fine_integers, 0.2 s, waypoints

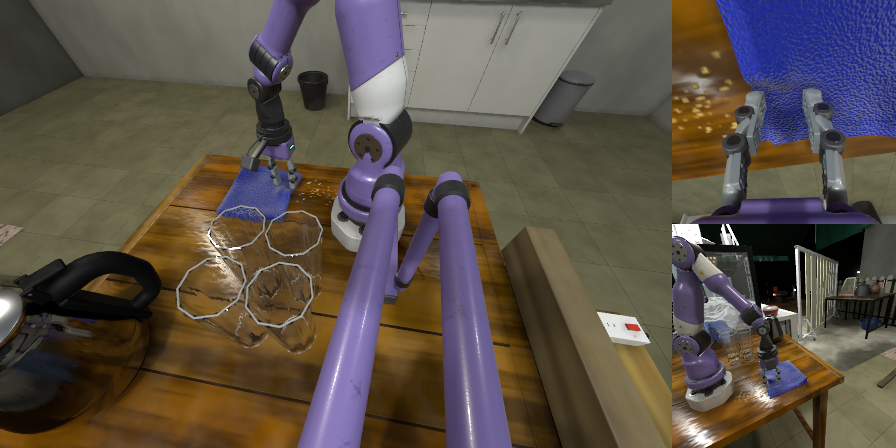R 202 -85 20, 0 0 -100, 99 -15 0, 32. Camera 12 325 400, 10 -62 -78, -99 -16 0
20163,-8528,2037,23853,20407,22,3179

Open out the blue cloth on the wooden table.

20211,-9029,5638,25143,18779,22,3228
